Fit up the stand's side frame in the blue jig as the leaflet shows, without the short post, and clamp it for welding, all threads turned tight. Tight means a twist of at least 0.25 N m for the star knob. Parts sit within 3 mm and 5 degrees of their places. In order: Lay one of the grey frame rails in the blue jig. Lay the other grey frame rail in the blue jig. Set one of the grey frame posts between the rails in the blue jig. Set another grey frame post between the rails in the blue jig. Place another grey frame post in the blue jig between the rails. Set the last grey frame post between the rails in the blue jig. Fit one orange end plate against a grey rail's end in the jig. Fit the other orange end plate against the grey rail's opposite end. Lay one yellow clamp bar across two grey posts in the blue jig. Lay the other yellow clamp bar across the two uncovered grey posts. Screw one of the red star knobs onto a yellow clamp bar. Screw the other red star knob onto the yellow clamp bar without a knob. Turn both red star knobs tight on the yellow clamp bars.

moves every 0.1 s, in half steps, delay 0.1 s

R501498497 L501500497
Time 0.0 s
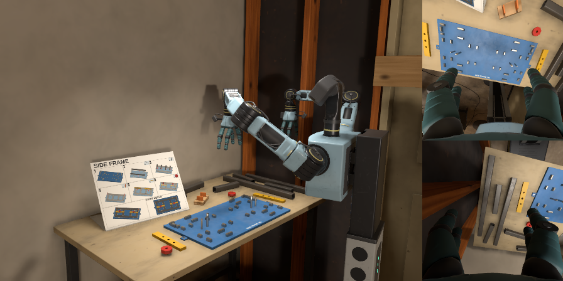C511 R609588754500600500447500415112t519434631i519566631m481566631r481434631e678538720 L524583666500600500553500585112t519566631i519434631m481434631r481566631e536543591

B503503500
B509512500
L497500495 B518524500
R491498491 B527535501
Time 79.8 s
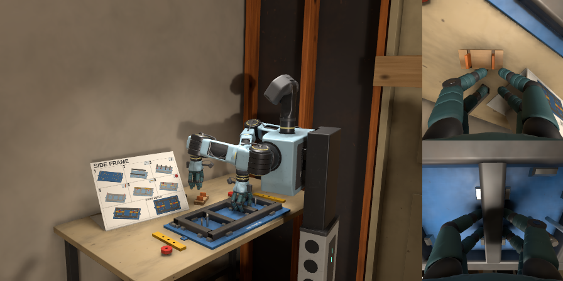C511 R539660667499600500569500573025t518480630i519521631m481521631r481480630e559578735 L484645703501600500476500403018t518517631i519483631m481483631r481517631e492578628

hold
L504516498
L504532498501502502500
L504550498
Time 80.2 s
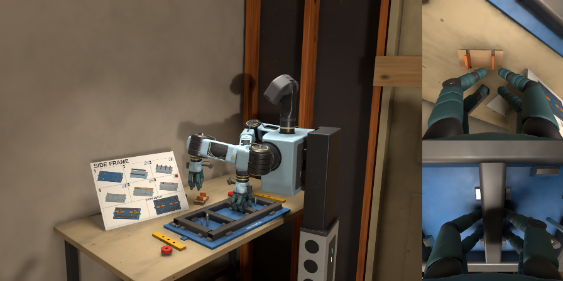C511 R539660667500600500569500573025t518480630i519521631m481521631r481480630e559578735 L484647703501600500476500403018t518517631i519483631m481483631r481517631e492578628

L503554496t500495500i500505500m500504500r500496500
L503548496
L503534496t500495500m500504500r500496500
L502518499t500495500i500505500m500504500r500496500
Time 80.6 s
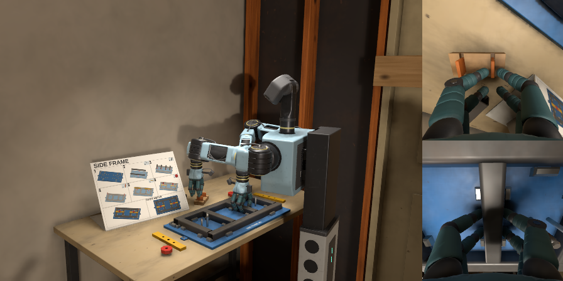C511 R539660667500600500569500573025t518480630i519521631m481521631r481480630e559578735 L485656703500600500475500403010t518513631i519487631m481486631r481514631e493582629

Ri500464480 Lt500495500i500505500m500504500r500496500
L502500499t500495500m500504500r500496500
Lt500499500i500499500m500504500r500496500
Lt500500499i500500499m500504500r500496500
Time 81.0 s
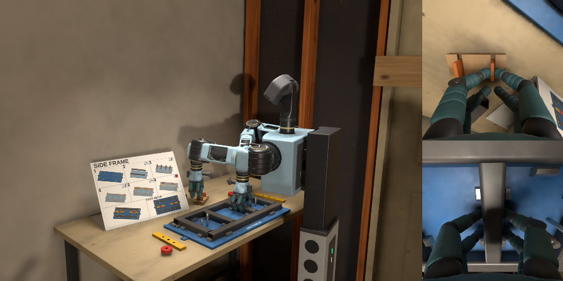C511 R539660667500600500569500573025t518480630i519521631m481521631r481480630e559578735 L485657703500600500475500403003t518509632i519490632m481490631r481510631e493584629

Lm500504500r500496500
Lt500498499i500502499m500501500r500499500
Lt500489496i500515494m500513494r500487494
L501498497500502500500t500481490i500527485m500525484r500475484
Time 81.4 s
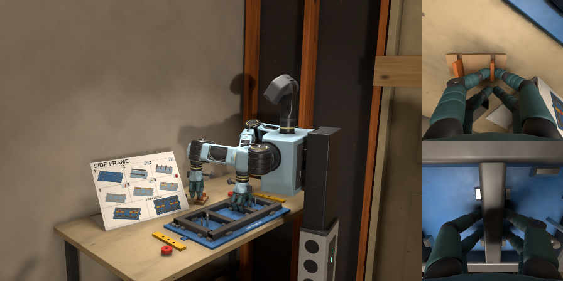C511 R539660667500600500569500573025t518480630i519521631m481521631r481480630e559578735 L485657703500600500475500403004t518509631i519489631m481493631r481507631e493584629

Lt500476486i500535476m500533476r500468476
Lm500531476
Lt500478487m500531477
R501502497t500519493i500470485m500469485r500529486
R501500497t500507498i500488496m500487496r500512496 L504486498
Rt500499500i500501500m500501500r500499500 L503470496
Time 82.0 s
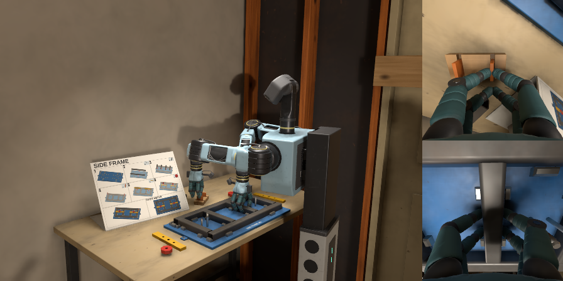C511 R539660667500600500569500573025t518480630i519521631m481521631r481480630e559578735 L484657703500600500474500403000t518506630i519491630m481495630r481505630e493584629

R502498499t500497500i500503500m500503500r500497500 L504458477500508500500
R502496499t500496500i500504500m500504500r500496500 L505456451500518500500
R502486499 L504456420500530500500
R499474498 L500458395500536500500e454456400
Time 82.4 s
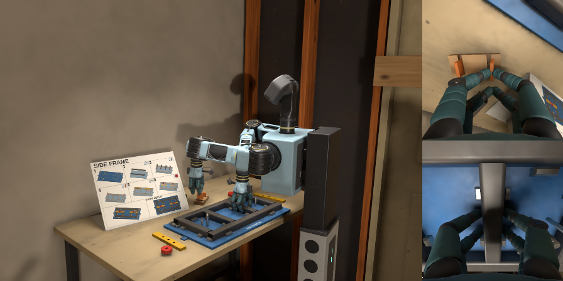C511 R539660667499600500569500573032t518477630i519524631m481524631r481476631e559578735 L485652700500600500470500405000t518506630i519491630m481495630r481505630e490580625

R489462508t500499500r500498500 L492460381500538500500
R474454523500498500500t500498500m500501500 L486466378497534499500
R454450546500494500500i500501500 L477472378497530499500
R440452565500486500500t500504500i500496500m500495500r500504500 L468480379497526499500
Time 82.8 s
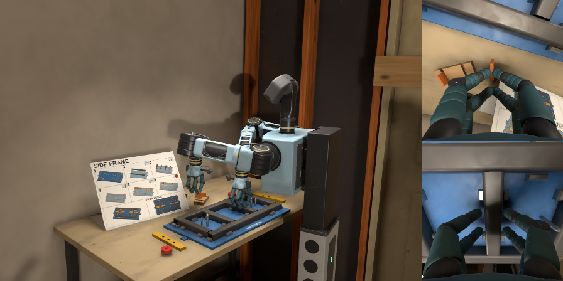C511 R537654668499600500568501573035t518475630i519526631m481526631r481474631e561575737 L484645681499600501450501413000t518506630i519491630m481495630r481505630e482572605

R429460578500478500500t500509500m500495500 L460488381497522499500
R428470585500472500500t500506500 L455494381497518499500
R428482590502466499500t500504500i500496500m500495500r500504500 L452500383497516499500
R429490591503462501500t500502500i500496500m500495500r500504500 L448504385497512499500
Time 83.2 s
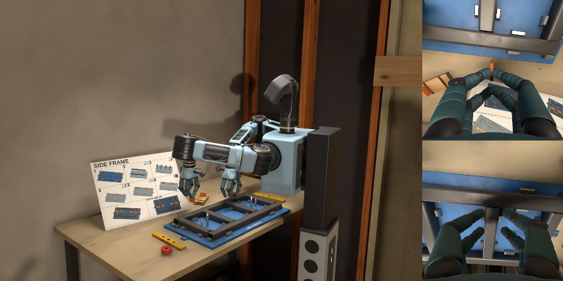C511 R525647681500600499559501580026t518480630i519523631m481522631r481478631e568572742 L477642660499600501438500421000t518506630i519491630m481495630r481505630e480571584

R430496593501462502500i500496500 L448510389497510499500
R428498594501464502500t500500501i500499500m500499500r500501500e506506506 L449514395497508499500e523510417
R429498591501470502500t500505499i500492498m500492497r500507498e497506499 L457514409
R433498585501474502500t500501500i500498500m500499500r500502500e490506494 L464514426498504501500
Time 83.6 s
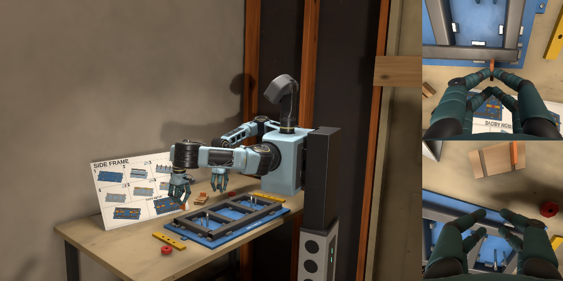C511 R514646696500600499542501591021t518482630i519519631m481518631r481481630e571574745 L468643642500600501434500425000t518506630i519491630m481495630r481505630e483574566

R441496571501480502500t500505498i500491498m500491497r500508498 L476510447
R452496558501486502500t500498501i500501501m500502501r500499501 L485508465
R466496542504490503500m500503501 L494504481
R477496529
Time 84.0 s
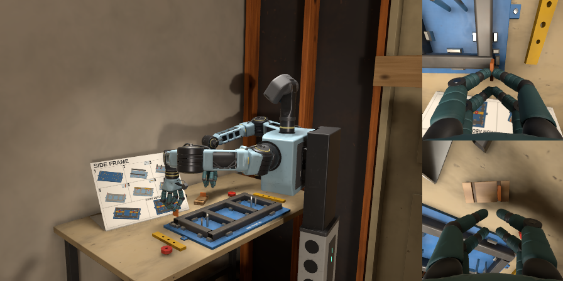C511 R501645711500600499527501596012t518485630i519513630m481512629r481486629e569575744 L462646629500600501432500427000t518506630i519491630m481495630r481505630e487575558

R488496516r500498501
hold
hold
hold
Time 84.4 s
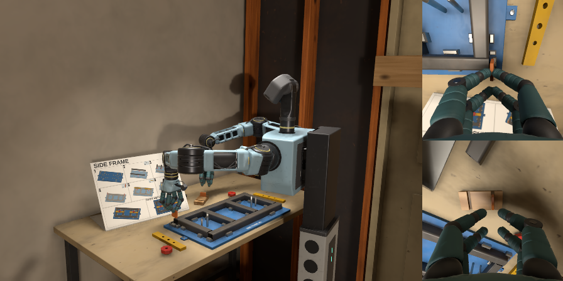C511 R497644715500600500525500597018t518483631i519516631m481517631r481483631e568575743 L461646628499600500432500427000t518506630i519491630m481495630r481505630e487575557

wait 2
L503498501
R503500501
L504498503
hold
L503498501
hold
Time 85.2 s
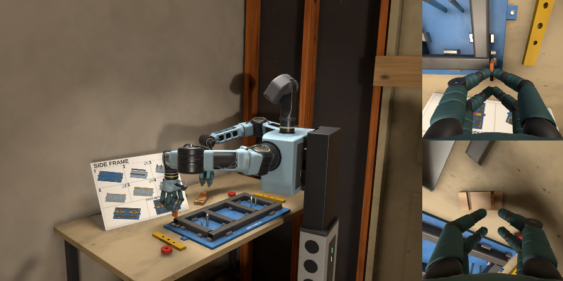C511 R497645715499600500525500597018t518483631i519517631m481517631r481483631e568575743 L461646628499600500432500427000t518506630i519491630m481495630r481505630e487575557

hold
Li500535475
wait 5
L503504501
L503508501
L502512499500498500500
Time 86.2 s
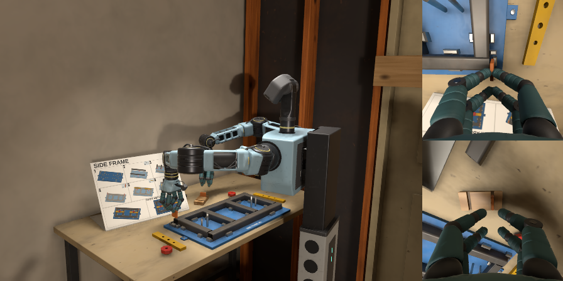C511 R497645715499600500525500597018t518483631i519517631m481517631r481483631e568575743 L461646628499600500432500427000t518506630i519491630m481495630r481505630e487575557

L502512499
L504512498
L504512500
L505510502
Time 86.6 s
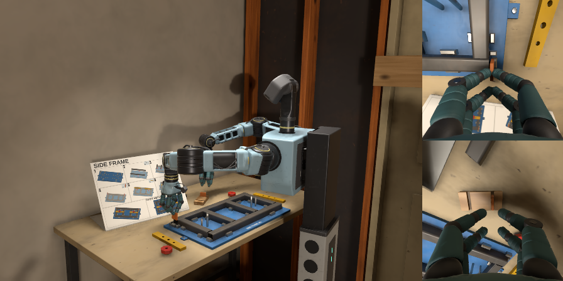C511 R497645715499600500525500597018t518483631i519517631m481517631r481483631e568575743 L461649628499600500432500426000t518506630i519491630m481495630r481505630e487576558

L504510503501500502500
L504510503
L504512503
L505512502
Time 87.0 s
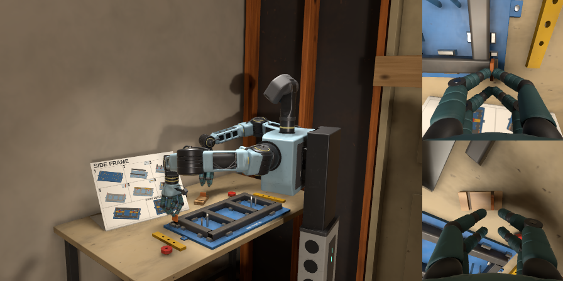C511 R497645715499600500525500597018t518483631i519517631m481517631r481483631e568575743 L461651628499600500432500426000t518506630i519491630m481495630r481505630e486577558

L504512500
L504512500
L503510501t500479488
hold
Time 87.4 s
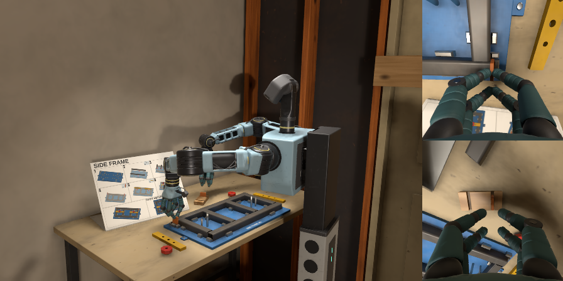C511 R497645715499600500525500597018t518483631i519517631m481517631r481483631e568575743 L462654629499600501432500426000t518506630i519491630m481495630r481505630e486577558

L502498499
hold
hold
hold
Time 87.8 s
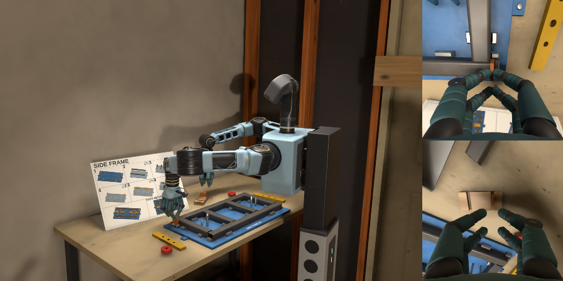C511 R497645715499600500525500597018t518483631i519517631m481517631r481483631e568575743 L462654629499600500432500426000t518506630i519491630m481495630r481505630e486578558

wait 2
R503516501
R503534501
R504552500
R504558500499500498500t500505500i500496500m500496500r500505500
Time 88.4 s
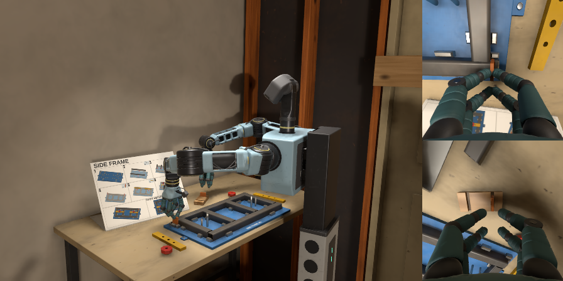C511 R497646715499600500525500597018t518483631i519517631m481517631r481483631e568576743 L462654629499600501432500426000t518506630i519491630m481495630r481505630e486578558

R503550501
R503536501t500505500i500496500m500496500r500505500
R503518501t500505500i500496500m500496500r500505500
R504508498t500505500i500496500m500496500r500505500
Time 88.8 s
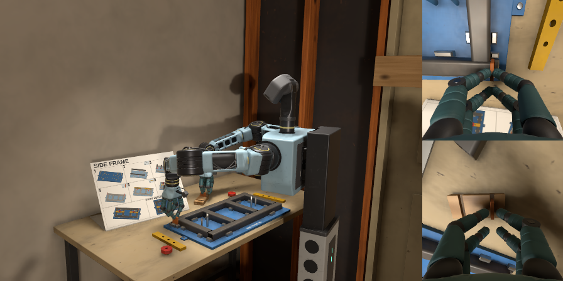C511 R497656715500600500525500597010t518487631i519513631m481514631r481487631e566581742 L462654629499600501432500426000t518506630i519491630m481495630r481505630e486578558

Rt500505500i500496500m500496500r500505500
Rt500506500i500495500m500496500r500505500
Rt500500499i500501500m500496500r500505500
Rt500499499m500496500
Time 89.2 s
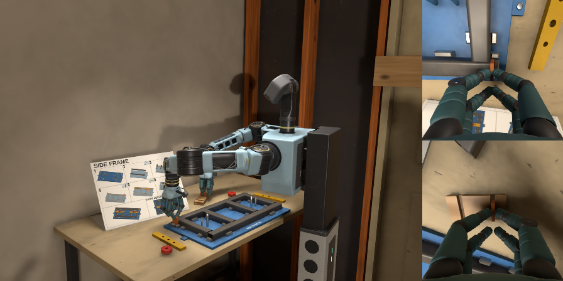C511 R497657715500600500525500597003t518492632i519511631m481510631r481492631e566581742 L462654629499600501432500426000t518506630i519491630m481495630r481505630e486578558

Ri500500499m500496500
Rt500508497i500489496m500492496r500509496
R503498501t500517493i500475488m500479488r500522487
Rt500525486i500465477m500469477r500533475
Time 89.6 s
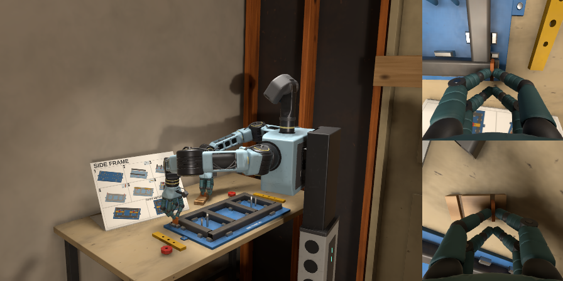C511 R497657715500600500525500597002t518492631i519510631m481507631r481495631e566581742 L462654629499600501432500426000t518507630i519491630m481495630r481505630e486578558

Rt500524485i500464475m500468476r500533474
hold
Rt500523486 Lt500483491i500529482m500526483r500475483
R503486501r500532475 Lt500493497i500512495m500511495r500490495
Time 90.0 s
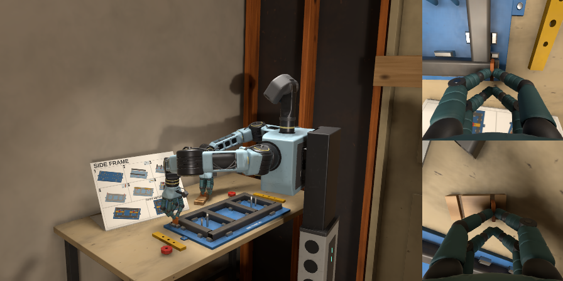C511 R497657715500600500525500597000t518494630i519510631m481506630r481496630e566581742 L462654629499600501432500426000t518507630i519491630m481495630r481505630e486578558

R505470502500502500500 L503496501t500501500i500499500m500499500r500501500
R521460514500508500500 Lt500503500i500497500m500497500r500503500
R542458527500514500500 L503494501t500503500i500497500m500497500r500503500
R563458543500522500500 L503486501
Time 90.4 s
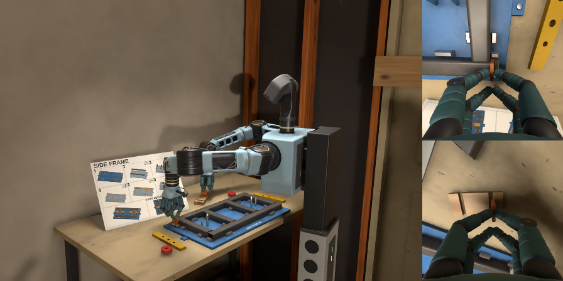C511 R499653716500600500528500596000t518494630i519510631m481506630r481496630e568579743 L462653629499600501432500426005t518509630i519488631m481493630r481508630e486577558

R575458550500526500500 L504476500m500497500r500502500
R572462547500526500500 L510462492t500502500i500501500m500496500r500503500
R561470540499524498500 L515452482i500500501
R539480524499516498500 L523442467499500498500i500500501m500497501r500503501
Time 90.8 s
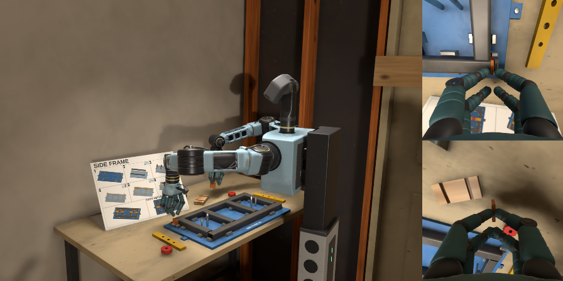C511 R511646725499600500541500591000t518494630i519510631m481506630r481496630e580575750 L463649628499600501432500426008t518511630i519488631m481489630r481510630e487577557

L529440457t500506501i500495500m500494501r500507501
L531444456t500516501i500484500m500483501r500517501
L531454460
L525468470t500511500
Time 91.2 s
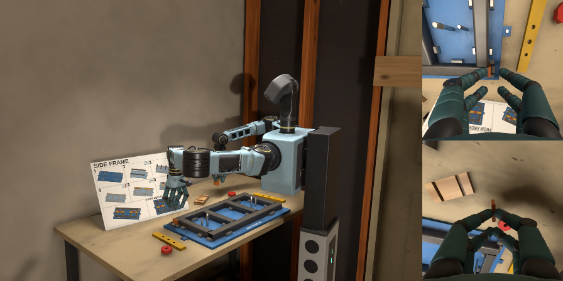C511 R514644727500600500546500589000t518494630i519510631m481506630r481496630e585574753 L467638621499600501433500426025t518521632i519480632m481480632r481520631e491576549

L517478481
L510488490
hold
L504498498499500498500
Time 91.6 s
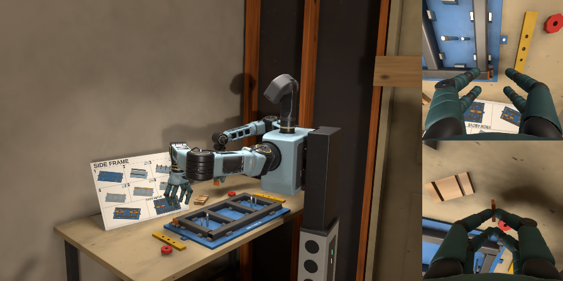C511 R514644727500600500546500589000t518494630i519510631m481506630r481496630e585574752 L470635618499600500432500426041t518528631i519472631m481472631r481528631e495576545

hold
hold
hold
B495506493
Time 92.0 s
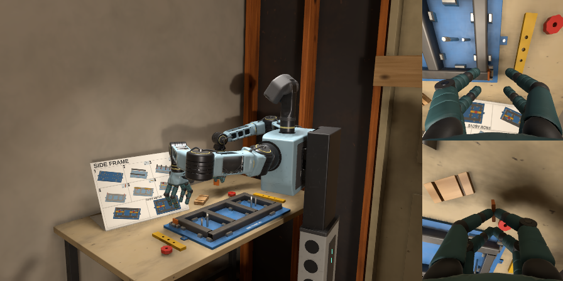C511 R514644727500600500546500589000t518494630i519510631m481506630r481496630e585574752 L470635618500600500432500426041t518529631i519472631m481471631r481528631e495576545

B486517480
R504496495 B476529467
B470537458
B467541454
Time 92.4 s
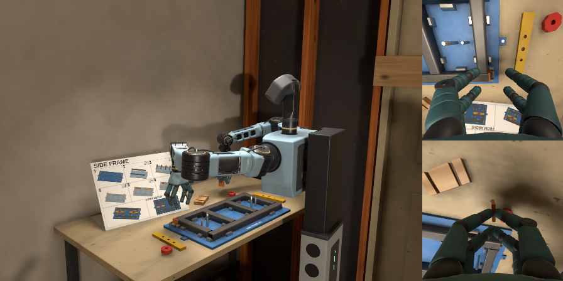C511 R521645724500600499551501586000t518494630i519510631m481506630r481496630e593574744 L470635617500600499429500430041t518529631i519472631m481471631r481528631e492576542

B468540455
B473534462
B482523473
B492510488
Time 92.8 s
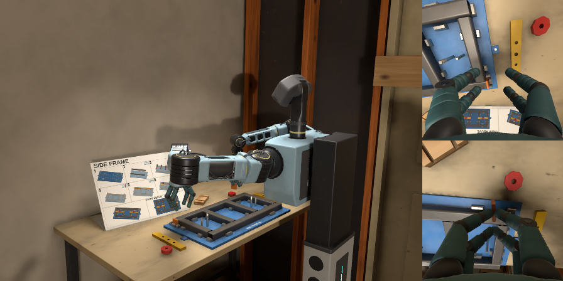C511 R537643708500600500563500578000t518494630i519510631m481506630r481496630e610575722 L472635609500600500419500441041t518529631i519472631m481471631r481528631e483576535

hold
hold
hold
hold
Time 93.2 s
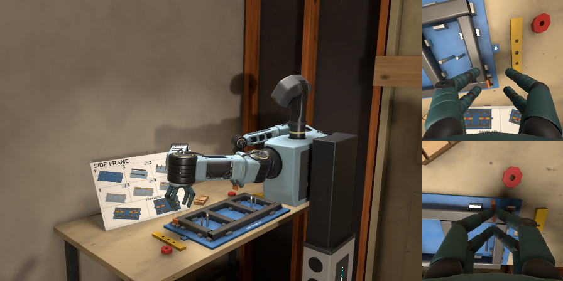C511 R538644709500600499563500577000t518494630i519510631m481506630r481496630e613575718 L472635611500600500419500442041t518529631i519472631m481471631r481528631e481576535

hold
hold
hold
hold
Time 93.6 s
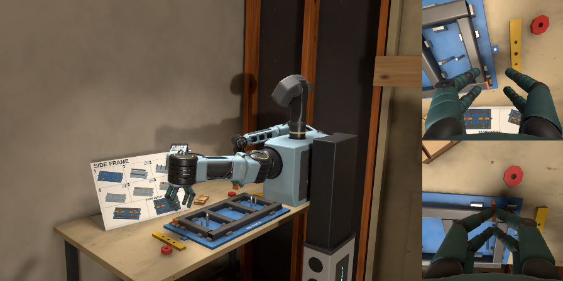C511 R538644708500600500563500577000t518494630i519510631m481506630r481496630e613574718 L472635610500600500419500442041t518529631i519472631m481471631r481528631e482576534

R517500502500502500500 L496512484500496500500
R533500502500504500500 L486526462500492500500
R551500506500508500500 L476544440500486500500
R562502509500510500500 L472554429501484502500
